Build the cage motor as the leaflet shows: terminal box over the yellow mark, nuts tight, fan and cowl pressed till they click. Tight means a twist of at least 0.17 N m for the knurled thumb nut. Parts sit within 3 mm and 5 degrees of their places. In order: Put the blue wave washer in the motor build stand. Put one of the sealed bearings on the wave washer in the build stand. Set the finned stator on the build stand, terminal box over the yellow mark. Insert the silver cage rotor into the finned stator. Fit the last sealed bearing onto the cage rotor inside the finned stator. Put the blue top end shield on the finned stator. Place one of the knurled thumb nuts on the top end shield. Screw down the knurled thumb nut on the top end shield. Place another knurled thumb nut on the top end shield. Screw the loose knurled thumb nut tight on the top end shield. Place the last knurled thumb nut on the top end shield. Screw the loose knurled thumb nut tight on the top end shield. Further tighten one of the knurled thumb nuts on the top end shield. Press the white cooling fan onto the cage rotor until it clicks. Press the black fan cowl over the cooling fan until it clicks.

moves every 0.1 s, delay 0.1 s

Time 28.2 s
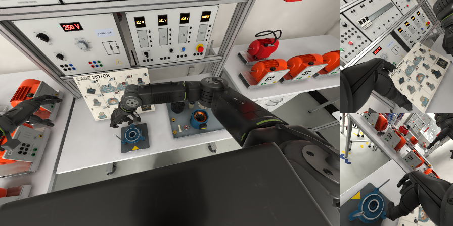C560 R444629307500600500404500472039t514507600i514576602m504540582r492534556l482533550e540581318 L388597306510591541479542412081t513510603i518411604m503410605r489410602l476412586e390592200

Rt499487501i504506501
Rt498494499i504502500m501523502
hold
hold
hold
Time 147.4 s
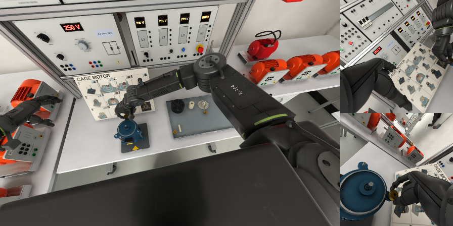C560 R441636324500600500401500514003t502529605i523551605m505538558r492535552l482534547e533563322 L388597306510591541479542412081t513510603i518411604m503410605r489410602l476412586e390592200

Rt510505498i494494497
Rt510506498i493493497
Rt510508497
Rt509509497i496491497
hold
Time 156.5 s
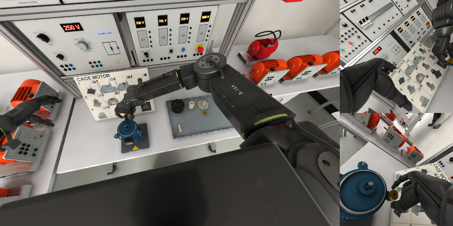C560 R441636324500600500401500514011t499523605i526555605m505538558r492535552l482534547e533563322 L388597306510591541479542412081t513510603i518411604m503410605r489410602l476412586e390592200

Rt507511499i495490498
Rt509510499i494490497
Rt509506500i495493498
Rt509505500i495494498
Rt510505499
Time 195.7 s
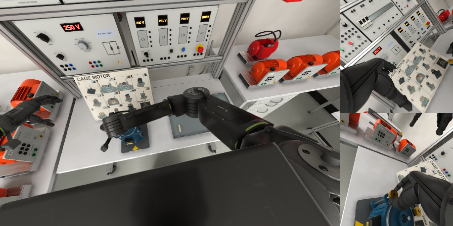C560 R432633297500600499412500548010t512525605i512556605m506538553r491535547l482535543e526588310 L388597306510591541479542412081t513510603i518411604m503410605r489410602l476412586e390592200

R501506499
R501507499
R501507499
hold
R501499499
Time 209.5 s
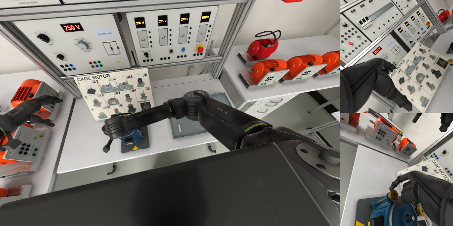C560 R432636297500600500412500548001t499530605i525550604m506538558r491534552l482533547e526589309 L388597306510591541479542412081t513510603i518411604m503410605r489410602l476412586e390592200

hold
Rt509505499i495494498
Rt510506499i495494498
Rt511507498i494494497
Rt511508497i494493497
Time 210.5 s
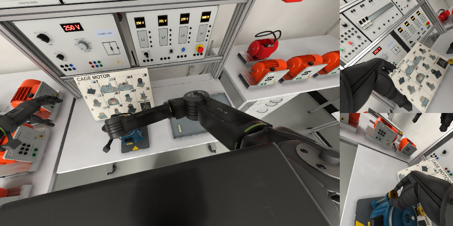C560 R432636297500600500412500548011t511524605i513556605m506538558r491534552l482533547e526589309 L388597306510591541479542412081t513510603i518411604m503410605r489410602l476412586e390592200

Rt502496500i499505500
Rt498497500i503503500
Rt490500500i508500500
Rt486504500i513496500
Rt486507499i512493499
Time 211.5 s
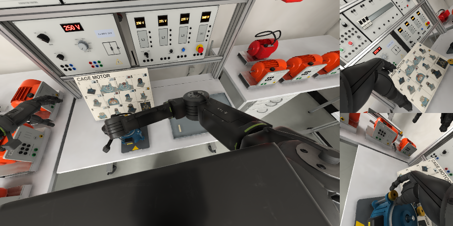C560 R432636297500600500412500548002t499530605i524550605m506538558r491534552l482533547e526589309 L388597306510591541479542412081t513510603i518411604m503410605r489410602l476412586e390592200

Rt510506500i496494498
Rt510506499i495494497
Rt510506498i494494497
Rt511507498i494493497
Rt511508497i494493497
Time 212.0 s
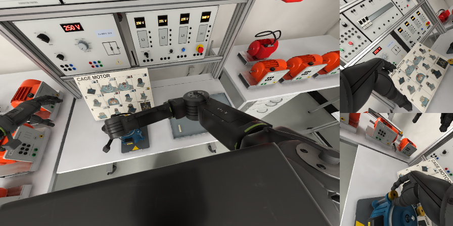C560 R432636297500600500412500548007t505526605i519554605m506538558r491534552l482533547e526589309 L388597306510591541479542412081t513510603i518411604m503410605r489410602l476412586e390592200

Rt510510497i495492497
Rt509511497
Rt505500500i498501500
Rt503498499i499503500
Rt502496499i499505500
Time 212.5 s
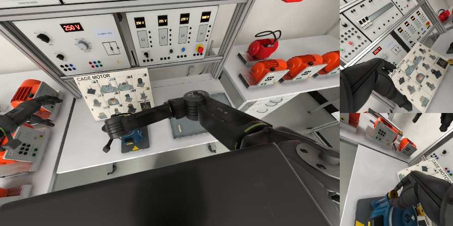C560 R432636297500600500412500548012t512523605i513557605m506538558r491534552l482533547e526589309 L388597306510591541479542412081t513510603i518411604m503410605r489410602l476412586e390592200

R501500499t499497500i500504500
Rt493499500i506502500
Rt487503500i511497500
Rt486507500i514493500
Rt491508500i509492500
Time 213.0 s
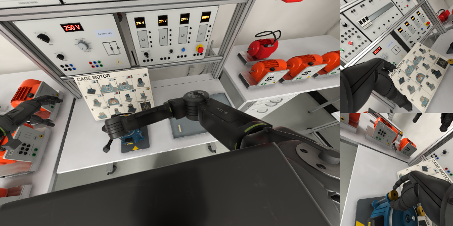C560 R432636297500600500412500548013t501522605i523557605m506538558r491534552l482533547e526590309 L388597306510591541479542412081t513510603i518411604m503410605r489410602l476412586e390592200

Rt499509500i502492499
Rt506511500i495490498
Rt509511499i494490497
Rt509506500i495493498
Rt509506500i496494498
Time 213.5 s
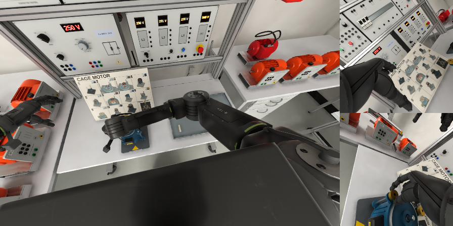C560 R432636297500600500412500548002t500530605i524550605m506538558r491534552l482533547e526590309 L388597306510591541479542412081t513510603i518411604m503410605r489410602l476412586e390592200

Rt510505499i495494498
Rt510506498i495494497
Rt510507498i494494497
Rt510508497i494493497
Rt511509497i495492497
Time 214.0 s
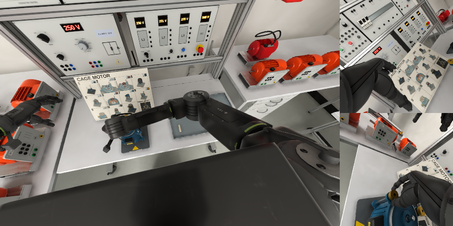C560 R432636297500600500412500548008t505525605i518554605m506538558r491534552l482533547e526590309 L388597306510591541479542412081t513510603i518411604m503410605r489410602l476412586e390592200

Ri496491498
Rt508511497
Rt504499500i498502500
Rt502496500i499505500
hold
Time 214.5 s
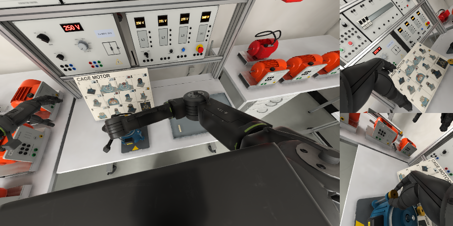C560 R432636297500600500412500548013t512522605i512557605m506538558r491534552l482533547e526590309 L388597306510591541479542412081t513510603i518411604m503410605r489410602l476412586e390592200

Rt496498500i504503500
Rt490501500i510499500
Rt485505500i513495500
Rt487507499i512493499
Rt495509499i505492499
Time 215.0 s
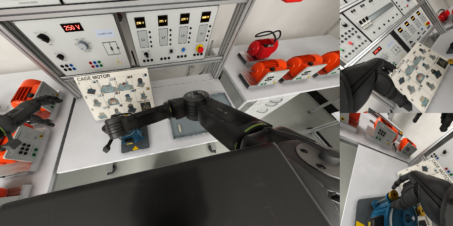C560 R432636297500600500412500548011t499523605i525556605m506538558r491534552l482533547e526590309 L388597306510591541479542412081t513510603i518411604m503410605r489410602l476412586e390592200

Rt504510499i498491498
Rt509511500i494489498
Rt510507500i495492498
Rt508505500i495494498
Rt508505499
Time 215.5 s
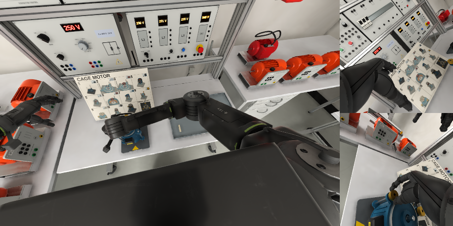C560 R432636297500600500412500548001t501530605i524550605m506538558r491534552l482533547e526590309 L388597306510591541479542412081t513510603i518411604m503410605r489410602l476412586e390592200

Rt509505498i495494497
Rt510506498i495494497
Rt510507498i494493497
Rt511508497i494493497
Ri495492497
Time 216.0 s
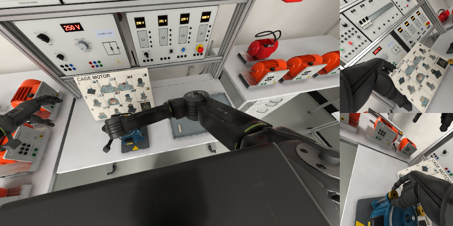C560 R432636297500600500412500548009t507525605i517554605m506538558r491534552l482533547e526590309 L388597306510591541479542412081t513510603i518411604m503410605r489410602l476412586e390592200

Rt509511497
Rt504500500i498501500
Rt502497500i498504500
Rt502496499i499505500
Rt499497500i501504500
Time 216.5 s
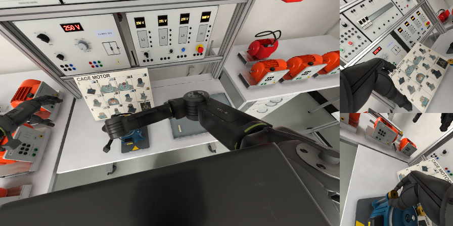C560 R432636297500600500412500548014t513521605i512558605m506538558r491534552l482533547e526590309 L388597306510591541479542412081t513510603i518411604m503410605r489410602l476412586e390592200

Rt492499500i507501500
Rt486504500i512496500
Rt485507500i513493500
Rt492508500i508492500
Rt501509500i501491499
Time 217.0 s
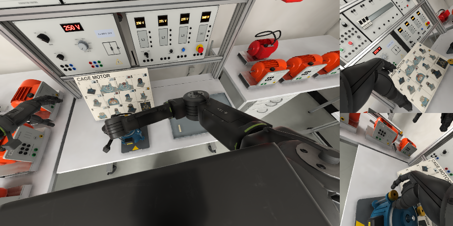C560 R432636297500600500412500548008t497525605i527554605m506538558r491534552l482533547e526590309 L388597306510591541479542412081t513510603i518411604m503410605r489410602l476412586e390592200

Rt507511500i495490498
Rt509511499i494490497
Rt509506500i495494498
hold
Rt510505499i495494498
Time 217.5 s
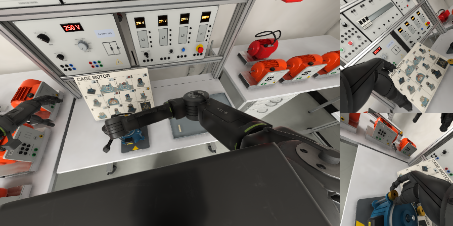C560 R432636297500600500412500548003t501529605i523551605m506538558r491534552l482533547e526590309 L388597306510591541479542412081t513510603i518411604m503410605r489410602l476412586e390592200

Rt510506498i494494497
Rt511507498i494494497
Rt511508497i494493497
Rt510510497i495492497
Rt509511497
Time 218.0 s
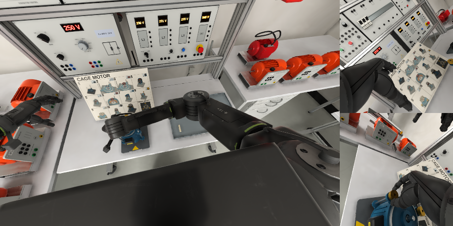C560 R432636297500600500412500548010t508524605i515555605m506538558r491534552l482533547e526590309 L388597306510591541479542412081t513510603i518411604m503410605r489410602l476412586e390592200

Rt508511497i499491498
Rt504499499i499502500
Rt502496499i499505500
Rt500496500
Rt494498500i504503500
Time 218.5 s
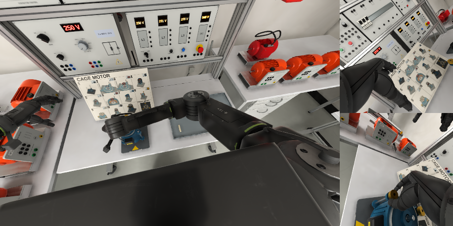C560 R432636297500600500412500548015t513521604i512559605m506538558r491534552l482533547e526590309 L388597306510591541479542412081t513510603i518411604m503410605r489410602l476412586e390592200

Rt488502500i510498500
Rt486506500i514494500
Rt490508500i511492500
Rt497509500i504492499
Rt505511499i497491498
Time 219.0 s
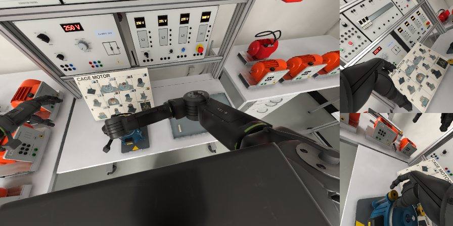C560 R432636297500600500412500548006t498527605i527552605m506538558r491534552l482533547e526590309 L388597306510591541479542412081t513510603i518411604m503410605r489410602l476412586e390592200

Rt508511499i493490497
Rt509506500
Rt509505500i495494498
Rt510505500
Rt510506499i495494498
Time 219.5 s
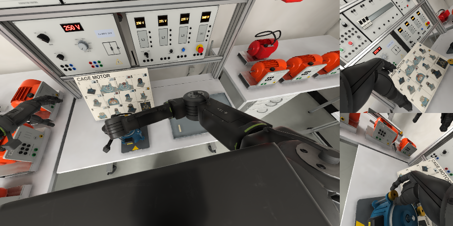C560 R432636298500600500412500548004t502528605i522551605m506538558r491534552l482533547e526590309 L388597306510591541479542412081t513510603i518411604m503410605r489410602l476412586e390592200

Rt510507498i494494498
Rt510508497i494493497
Rt510509497i495492497
Rt509510497i496491497
Rt508511497
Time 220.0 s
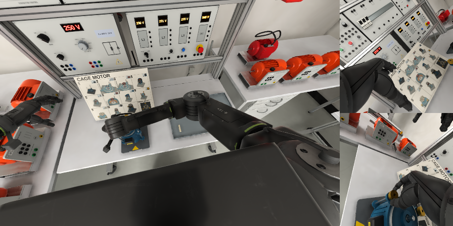C560 R432636298500600500412500548010t509524605i514555605m506538558r491534552l482533547e526590309 L388597306510591541479542412081t513510603i518411604m503410605r489410602l476412586e390592200

Rt504500500i498502500
Rt502497499i499505500
Rt501496499i499505500
Rt497497500i502503500
Rt491500500i509500500
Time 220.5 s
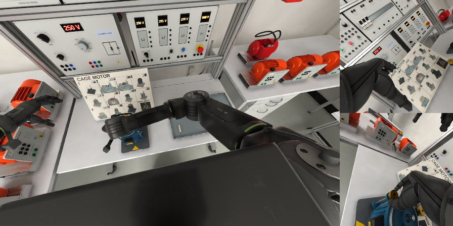C560 R432636297500600500412500548016t512520604i512560605m506538558r491534552l482533547e526590309 L388597306510591541479542412081t513510603i518411604m503410605r489410602l476412586e390592200

Rt486504500i513496500
Rt487507500i513493500
Rt493508500i506492500
Rt502510500i499491499
Rt508512499i494489497
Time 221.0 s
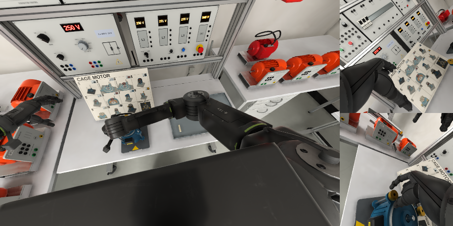C560 R432636297500600500412500548004t498528605i526551605m506538558r491534552l482533547e526590309 L388597306510591541479542412081t513510603i518411604m503410605r489410602l476412586e390592200

Rt510508500
Ri496493498
Rt509506500i495494498
Rt510506499i495494497
Rt510506498i494494497
